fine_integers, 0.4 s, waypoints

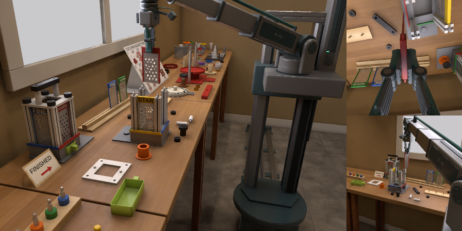R 523 -589 342, 0 1 -100, 99 -15 0, 7. Base. Camera 1564 -240 508, -90 -22 -37, -24 97 2
52332,-58932,34216,-23731,-20465,-40,670,0,0,0

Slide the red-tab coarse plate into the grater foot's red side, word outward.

54793,-57286,32869,-21931,-22337,-158,0,-24,1,-1
